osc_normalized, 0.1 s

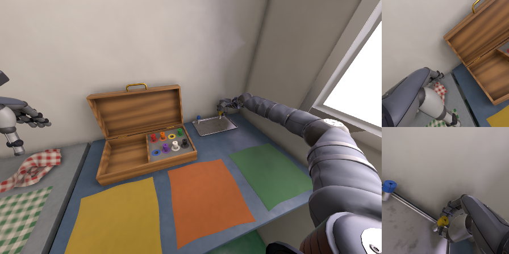R 729 -453 57, 30 0 -95, 95 -1 30, 17, tips 15 29 124, 23 62 125, 7 61 125, -9 40 58, -21 40 53. L 520 279 255, 0 0 -100, -100 0 0, 96, tips 15 12 123, 21 -106 124, 4 -106 125, -13 -107 122, -28 -104 102. Base. Head -20 37. Camera 132 -30 479, 75 -27 -61, -34 -94 0

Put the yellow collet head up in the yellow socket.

[0.000, -0.001, 0.068, 0.000, 0.000, 0.000, 0.96, 0.000, 0.000, 0.000, 0.000, 0.000, 0.000, 0.000, 0.000, 0.000, -0.003, 0.005, -0.006, 0.000, 0.000, 0.000, 0.000, 0.000, 0.000, 0.000, 0.000, 0.000, -1.00, 0.000, 0.000, 0.000, 0.000, 0.000, 0.000, 0.000, 0.000, 0.000, 0.000, 0.000, 0.000, 0.000, 0.000, 0.000, 0.000, 0.000, 0.000, 0.000, 0.000]
